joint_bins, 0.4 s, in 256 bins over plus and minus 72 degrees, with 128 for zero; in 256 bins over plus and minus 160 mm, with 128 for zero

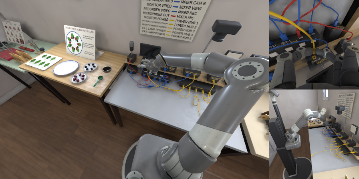R joints 31 45 65 102 -71 32 -22, 718 248 121, 50 37 -78, 9 88 47, 4, tips 0 -15 158, 30 93 177, 0 12 161, -30 92 177. Torso joints 658. Base. Head 16 52. Camera 12 178 700, 59 17 -79, 28 -96 0

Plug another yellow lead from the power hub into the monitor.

127 133 130 120 131 134 117 0 128 128 128 128 130 127 128 128 128 128 129 128 128 128 128 128 128 128
